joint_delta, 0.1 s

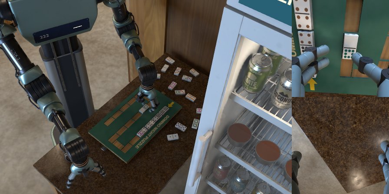R joints 33 -14 57 -12 -91 -82, 579 -108 110, 0 0 -100, 0 100 0, 126, tips 0 -75 146, 12 74 147, -12 74 147. L joints -20 15 113 13 -91 31, 309 297 56, 1 1 -100, -90 -43 -1, 37, tips 0 27 145, 12 -26 147, -12 -26 147. Torso joints 823. Base. Camera 1235 -139 1398, -57 26 -78, 42 91 0

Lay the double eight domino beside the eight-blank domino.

R501500499500500500500i500500500m500500500 L548559454563500539499t500499500i500500500m500500500 B500500500
